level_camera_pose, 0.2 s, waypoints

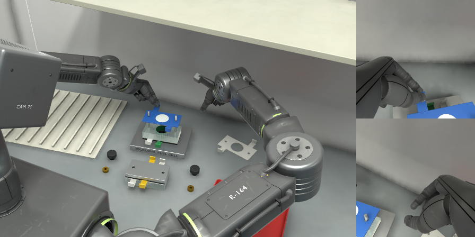R 100 620 849, -40 91 14, 33 0 94, 6, tips 13 26 104, 13 53 106, 5 37 62, -9 34 56, -18 33 49. L -42 670 922, 62 76 -20, -7 -19 -98, 0, tips 13 -34 105, 14 -45 106, 5 -37 56, -9 -35 50, -18 -34 45. Base. Camera 1575, 2 62 78, 100 -4 0
R525655462460591514533500594006t500500500i500500500m500500500r500500500l500500500 L489668480562576480493481402000t500500500i500500500m500500500r500500500l500500500 B500500500

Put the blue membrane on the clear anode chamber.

R542659463458588522549502587006l499500499 L490671480t502493498i501505499r500500499
